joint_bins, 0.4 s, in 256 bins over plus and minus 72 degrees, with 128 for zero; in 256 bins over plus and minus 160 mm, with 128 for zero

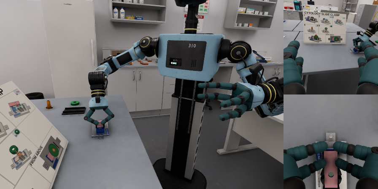R joints 30 59 -42 107 -112 62 -101, 505 -229 889, 33 34 -88, 71 -71 -1, 7, tips 19 -12 107, 19 11 106, -19 16 109, -19 -16 109. L joints -4 33 15 122 -82 59 -134, 483 196 1104, 57 -81 -12, -81 -58 7, 112, tips 19 66 131, 19 -66 131, -19 -66 131, -19 66 131. Torso joints 733. Base. Camera 949 235 1256, -82 -47 -32, -51 86 3

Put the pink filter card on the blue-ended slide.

127 128 128 128 128 126 127 16 128 128 128 128 128 128 128 128 128 128 128 128 128 128 128 128 128 128 128 255 128 128 128 128 128 128 128 128 128 128 128 128 128 128 128 128
